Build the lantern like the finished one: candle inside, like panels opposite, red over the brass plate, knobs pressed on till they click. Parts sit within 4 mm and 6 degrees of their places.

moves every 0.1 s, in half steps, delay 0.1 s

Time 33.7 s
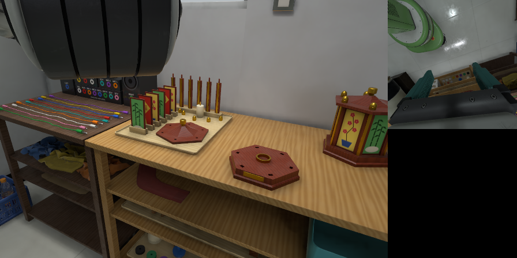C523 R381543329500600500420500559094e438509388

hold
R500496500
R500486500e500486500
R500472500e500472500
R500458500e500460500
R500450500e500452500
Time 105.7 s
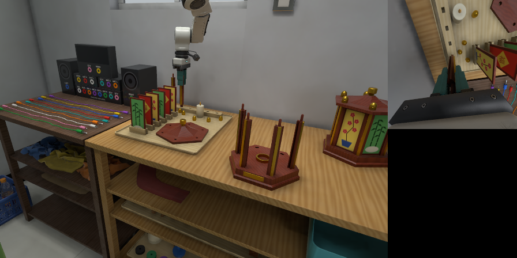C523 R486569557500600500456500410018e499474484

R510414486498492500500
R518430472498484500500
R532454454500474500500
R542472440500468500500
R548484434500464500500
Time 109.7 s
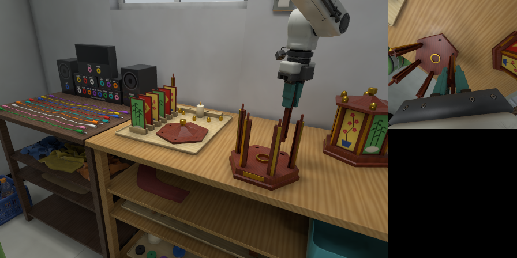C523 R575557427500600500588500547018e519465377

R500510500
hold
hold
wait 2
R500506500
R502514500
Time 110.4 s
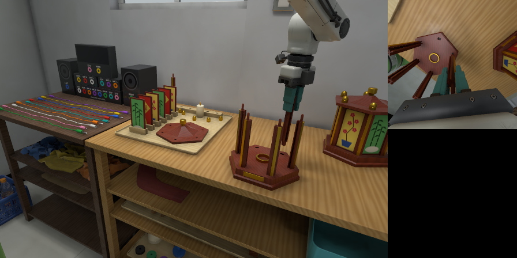C523 R575559427500600500588500548018e519467377

R500526500
R500532498500498500500
R500534498
R500530500
R500526502
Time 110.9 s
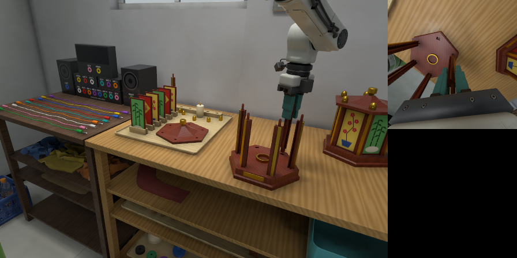C523 R576566427500600500587500549018e519471378

R500524502
R500520500
R500512500
hold
hold
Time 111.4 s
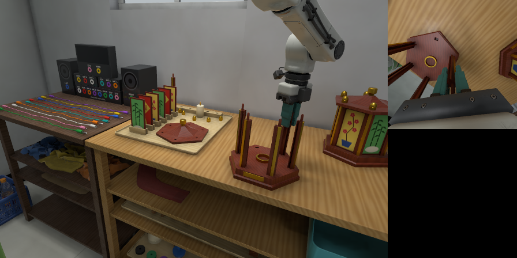C523 R576572427500600500587500548018e520475380

R500500498500500500516
hold
hold
R500498500
hold
hold
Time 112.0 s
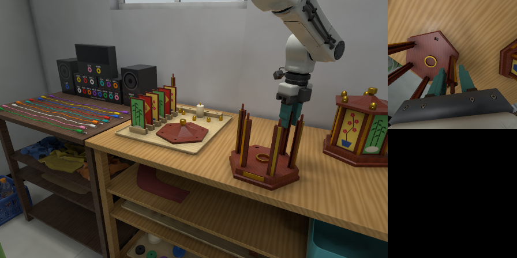C523 R576572427500600500587500548034e520475380

hold
hold
hold
hold
hold
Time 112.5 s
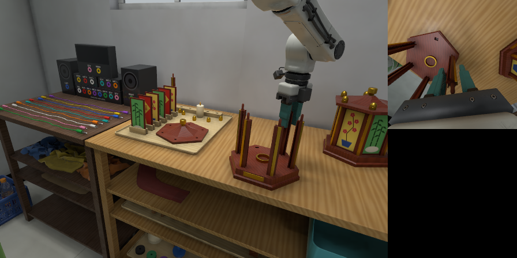C523 R576572427500600500587500548034e520475380

hold
R500484500
R498464500
R498436502
R494418508
R480426528500496500500
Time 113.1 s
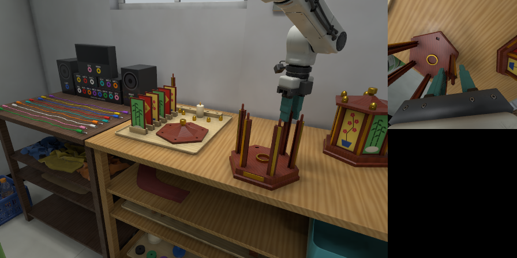C523 R576565427500600500587500549034e519470378

R462448546500494500500
R446474570500490500500
R436492584500488500500
R430500590500488500500
R430502590500490500500
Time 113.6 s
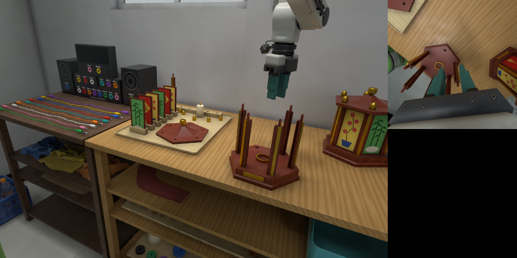C523 R565553441501600500584500554034e521460380

R430500590500488502500
R431500592500488502500
R431500590500488500500
R431500590502488500500
R431500590502488500500
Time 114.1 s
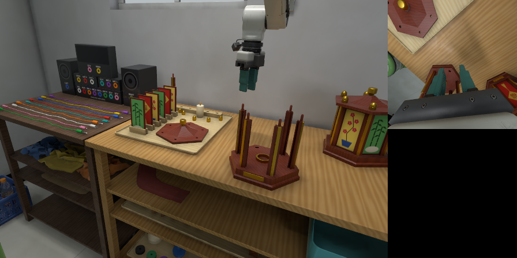C523 R547553465500600500578500563034e526459394

R433502592500488500500e512514572
R431502592500488500500e508512580
R431502590500488500500
R431500590500488500500
R433498590500488500500
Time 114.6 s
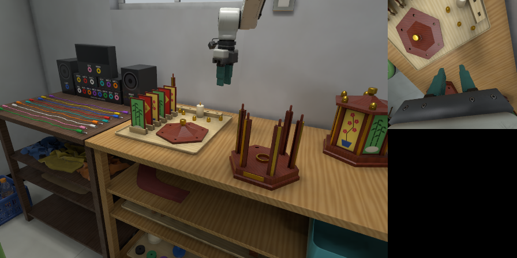C523 R529554490500600500570500571034e528461415

R430502590500490500500
R431500590500488500500
R431500590500488500500
R430500590502488500500
R431502590502488500500
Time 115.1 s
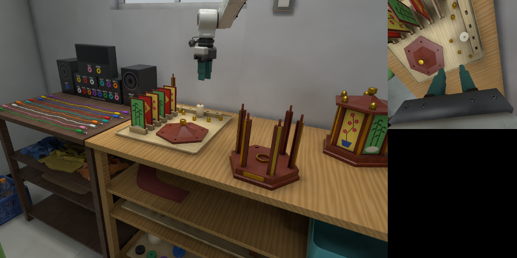C523 R511554514500600500562500578034e526463440

R431500590500488500500
R431500590500488500500
R430500590500488500500
R432502590502488500500
R433500590502488500500
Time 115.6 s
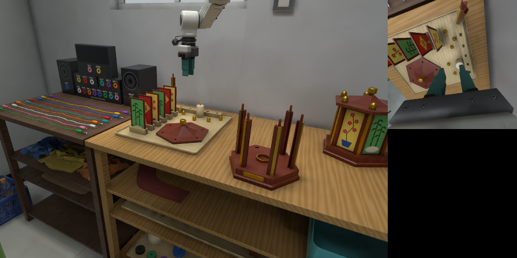C523 R493554538500600499553500585034e515467465

R434500586500490500500
R438500580500490500500
R452500560502492500500
R470500538502494500500
R486500518
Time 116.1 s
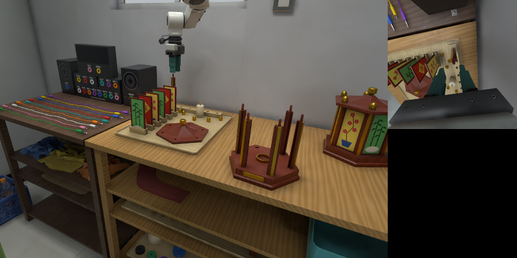C523 R477555560500600500545500589034e499471484

hold
hold
hold
hold
R502508500
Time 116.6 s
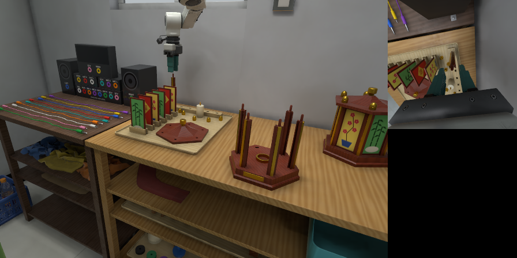C523 R475555562500600500544500590034e497471486

R502518498
R502538498
R502554498
R500564498
R500562500
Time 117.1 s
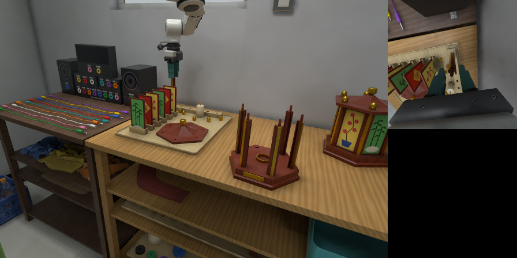C523 R476564562500600500544500590034e496476487

R500548500
R500532498500500500475
R500514500
R500506500
hold
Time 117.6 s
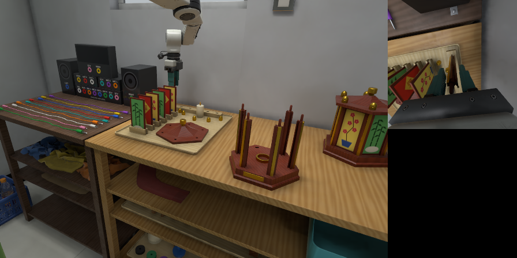C523 R476574562500600500544500590034e493483488

hold
hold
hold
hold
hold
R500484500
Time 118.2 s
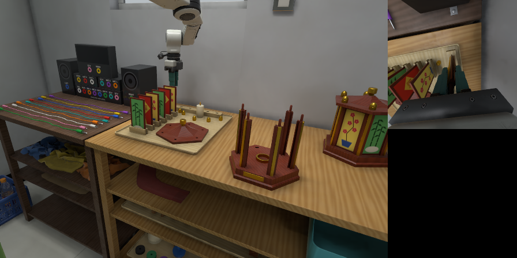C523 R476574562500600500544500590018e493483488

R500464500
R500434500
R500414496500502500500
R508416486500510500500
R518436474500516500500
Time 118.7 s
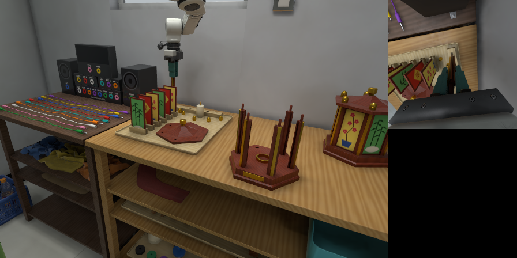C523 R476559561500600501545499589018e496475486

R528464458498526500500
R534484446498534500500
R540496440500538500500
R542500438500538500500
R542502438500538502500
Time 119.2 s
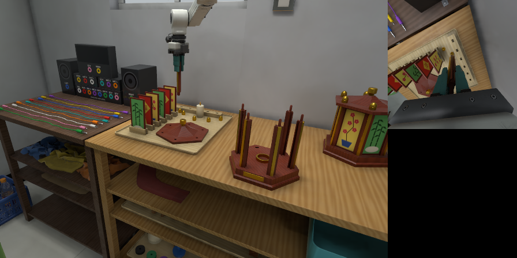C523 R484552549501600501568499573018e507467476

R542502438500538500500
R542500438500538500500
R542500440498538500500
R542500440498538500500
R540500438500538500500
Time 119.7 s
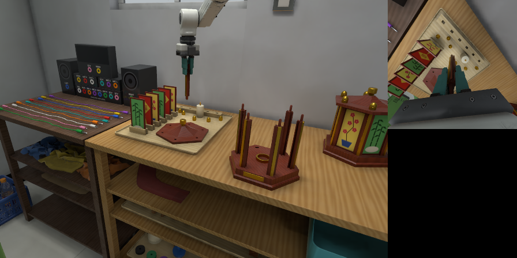C523 R495553532500600500589500545018e518464461

R542500438500538500500
R542500438500538500500
R540500440500538500500
R542500438500540500500
R542500438498540500500
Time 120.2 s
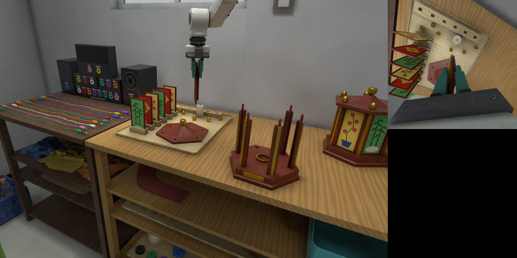C523 R506553516501600501599499511018e524461444

R542500438498538500500
R540500440500538500500
R542500440500538500500
R542500438500538500500
R542500438500538500500
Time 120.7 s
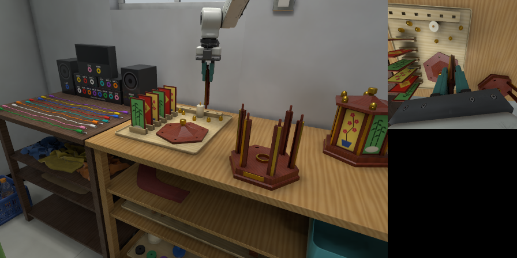C523 R517553500500600500597500476018e528459428

R542500438500538500500
R540500440500538500500
R540500440500538500500
R542500438500538500500
R542500438500538500500
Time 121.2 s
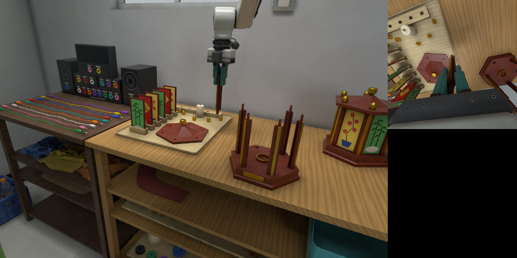C523 R527553483500600500583500444018e528457411

R542500438500538500500
R542500440500538500500
R542500440500538500500
R540500440500540500500
R540500438500540500500
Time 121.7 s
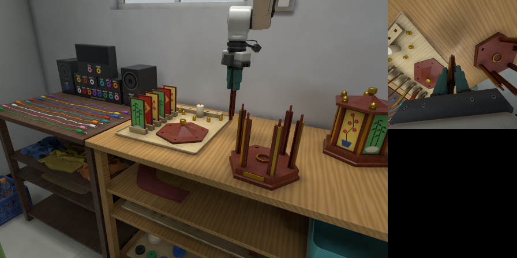C523 R538554467500600500558500418018e526456397

R542500438498538500500e486502450
R542500438498538500500
R542500440500538500500
R542500440500538500500
R540502440500538500500
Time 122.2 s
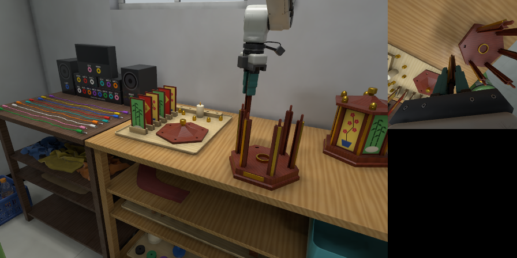C523 R549554451500600500525500403018e522456384

R538504442500536500500
R532512452500528500500
R522520466500520500500
R512522484500512498500
R504518494
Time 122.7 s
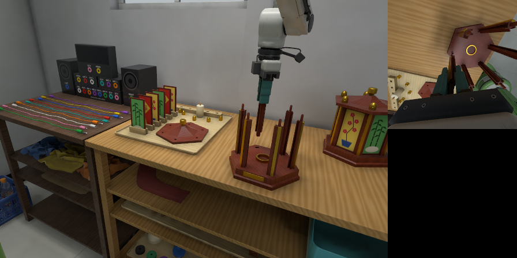C523 R557557438500600500499500400018e519458377

R500510500
R500504500
hold
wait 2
R498506500
R498514500
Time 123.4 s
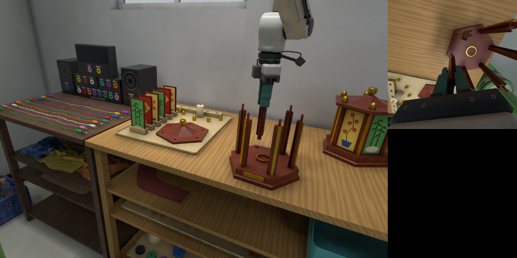C523 R558559438501600500498500400018e519460377

R500524500
R500530502
R500532502
R500532502
R500528500
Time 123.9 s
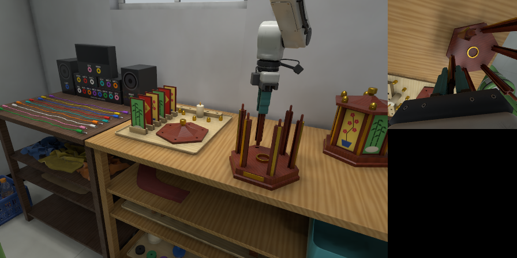C523 R557566438500600500498500400018e520464378

R498526500
R500518498
R500510500
R500504500
hold
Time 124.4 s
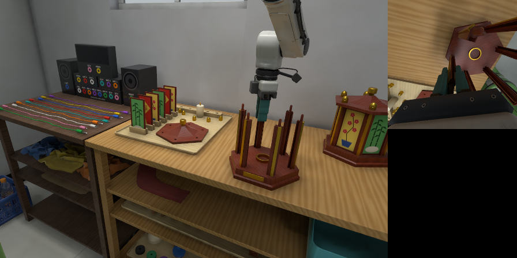C523 R557572438500600500498500400018e520468379

hold
R500500500500500500516
R500498500
hold
hold
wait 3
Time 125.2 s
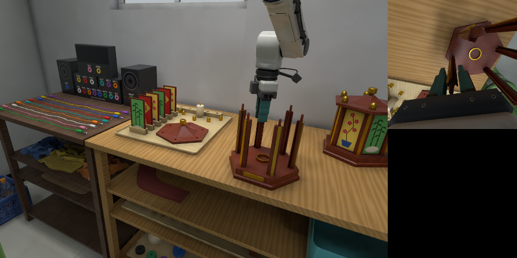C523 R557571438500600500498500400033e520468380

hold
hold
hold
hold
hold
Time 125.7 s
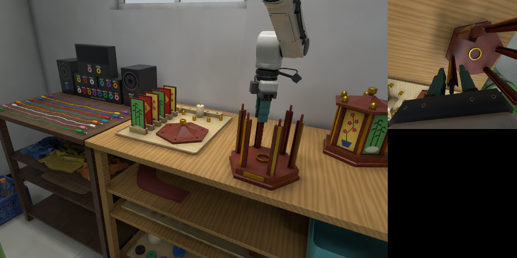C523 R557571438500600500498500400034e520468380

hold
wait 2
R500496500
R500484500
R500464500
R500434500
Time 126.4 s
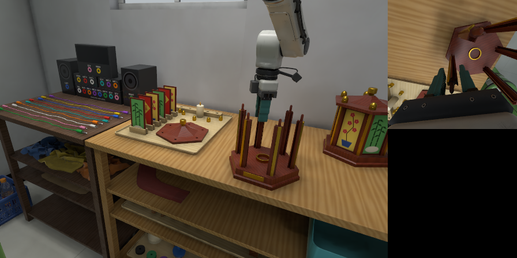C523 R557570438500600500498500400034e520467379

R500410500
R496408508
R488422520500500502518
R476458544
R466494568
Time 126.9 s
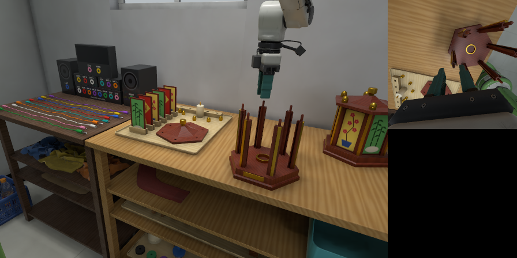C523 R556550440500600500498500400034e519453377

R456522586
R452532592
R451538596
R451538596
R451538596
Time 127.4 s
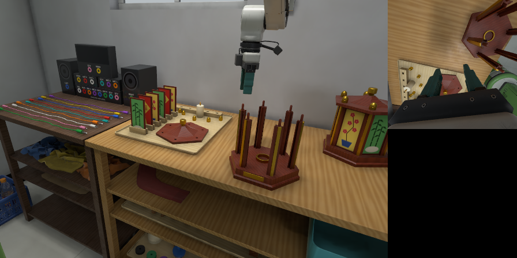C523 R546554462500600500498500400052e525456393

R453536596e514538584
R453538594
R453538594
R451538596
R451536596
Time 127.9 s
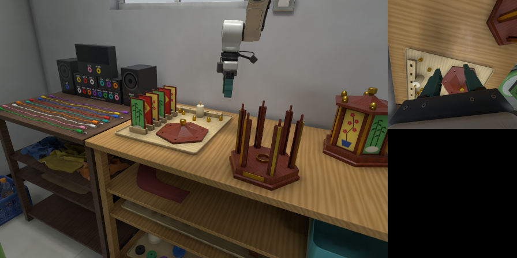C523 R533565487500600500498500400052e528465416

R453536594
R453536594
R451536596500502498500
R451536596
R455536592
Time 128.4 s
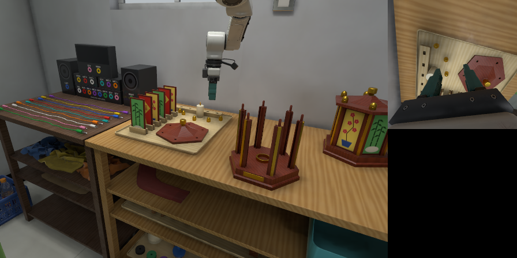C523 R520575513500600499498499400052e524475442

R458534584502500500500
R468524562
R478514540
R490506520
hold
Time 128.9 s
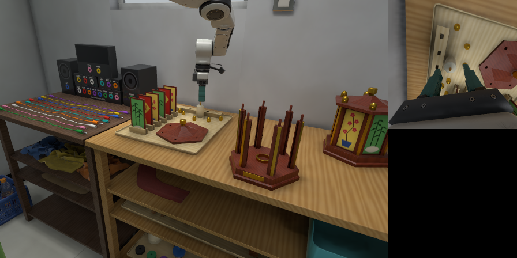C523 R511582532500600500497500400052e515483460

hold
hold
hold
R500504500
R498512500
R496526500
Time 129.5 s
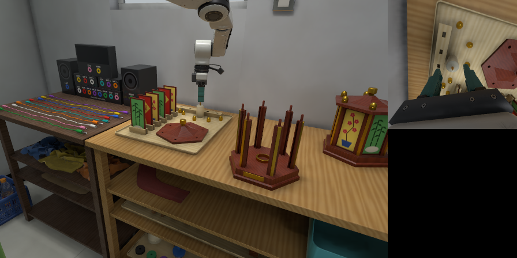C523 R511583533500600500497500400052e514484461

R498538500
R498544500
R500544498
R500534498
R500522500500500500473
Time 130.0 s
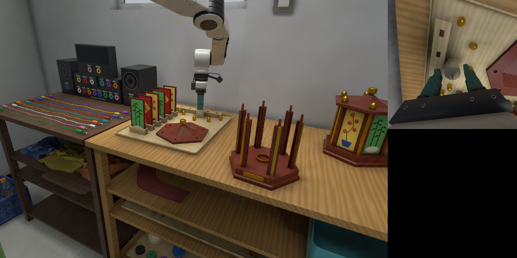C523 R510594533500600500497500400052e511490463

R500510500
R500504500
hold
R500500500
hold
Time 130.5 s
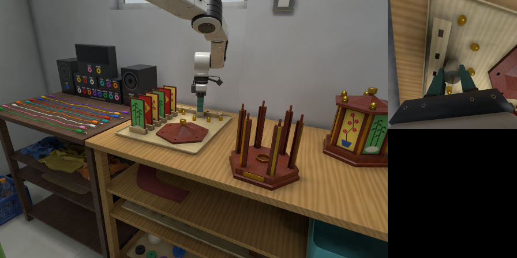C523 R510596533500600500497500400034e510493464

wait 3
R500488500
R500470498
R502446496
R504428490
R512422472
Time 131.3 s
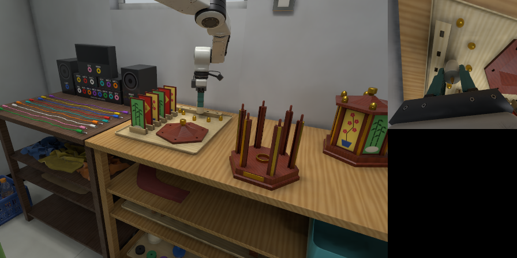C523 R510588533500600500497500400034e512488462

R520426450500498500500
R530436430500496500500
R536440416498496502500
R537442410498496502500
R537442408500496500500
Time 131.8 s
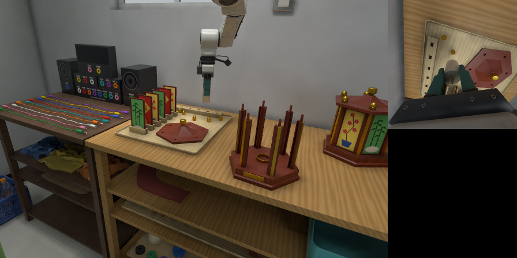C523 R517570516500600500500500400034e523473446

R537444408500496500500
R537444408498496502500
R538444410498494502500
R538442410
R540444410500496500500
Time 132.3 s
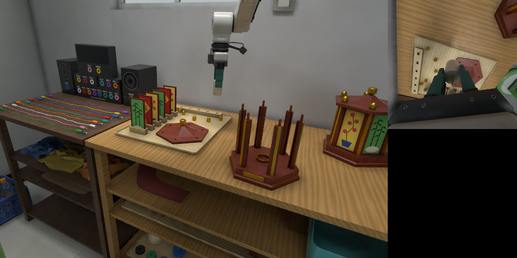C523 R527555492500600500504500400034e528460421

R539446408500496500500
R539454406500496500500
R539462402500496500500
R541472400498496500500
R541478398498496500500
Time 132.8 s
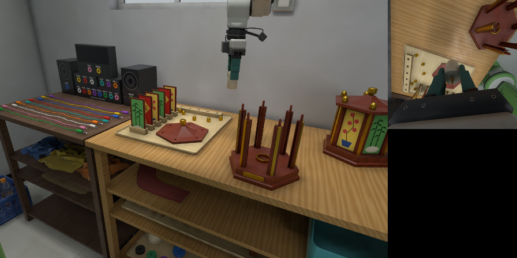C523 R537543467500600500508500400034e525448396

R543480398500496500500
R543480398500496500500
R543480398500496500500
R543480398500496500500
R543480396500496500500
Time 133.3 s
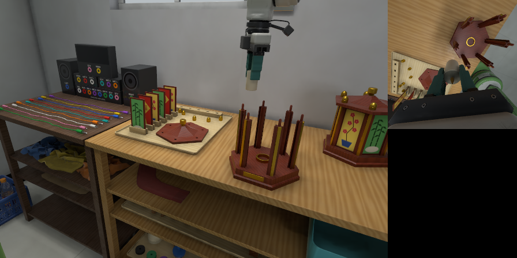C523 R548538439500600500512500401034e516444374

R541486402500496500500
R534508418
R526534440498498500500
R514568466498498500500e502550490
R506594486
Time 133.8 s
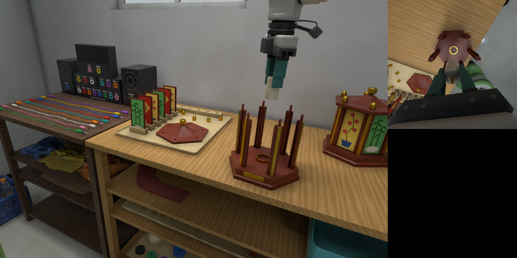C523 R557541418500600500514500401034e508446361

R502608498
R500610500
R498610500
R500600500
R500574500
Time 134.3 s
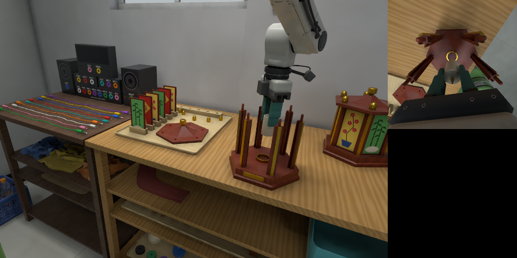C523 R557569417499600500515500401034e512465364

R500548500
R500522500
hold
hold
hold
hold
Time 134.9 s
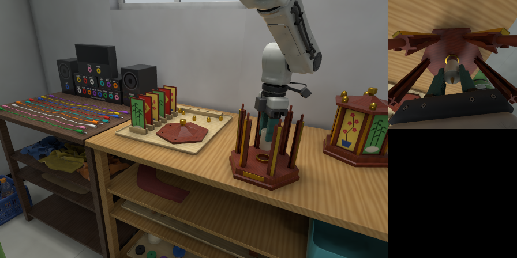C523 R557578417500600500515500401034e513473366

R500506500
R500512500
R500522500
R500528500
R500530500
R500526500
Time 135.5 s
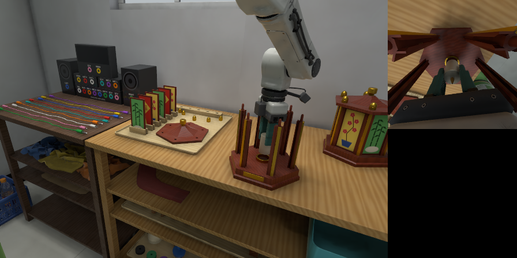C523 R557583417500600500515500401034e513476367

R498522500
R498518500
R500514500
R500510500
hold
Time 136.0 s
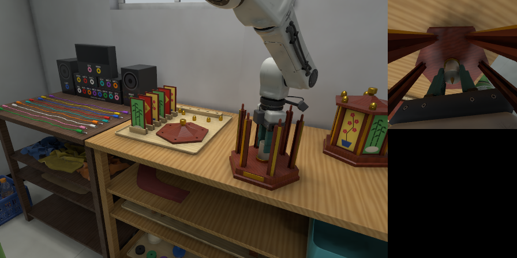C523 R557588417500600500515500401034e513480369

R500502500
hold
hold
R500500500500500500514
hold
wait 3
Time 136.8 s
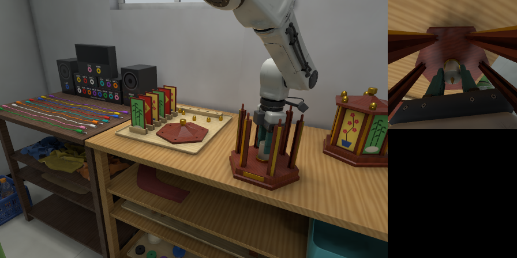C523 R557589417500600500515500401042e513480369

hold
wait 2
R500482500
R500462500
R500434500
R500410500
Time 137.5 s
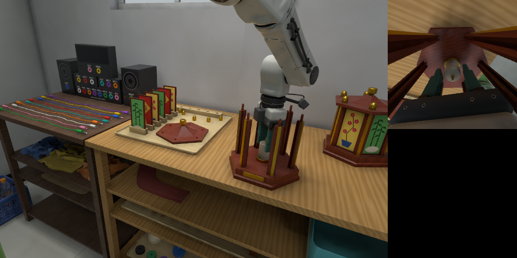C523 R557585417500600500515500401048e513477368

R500394500
R498390500
R498388500e486430480
R496394500500498500476e484434482
R486416508500490500500e484448484
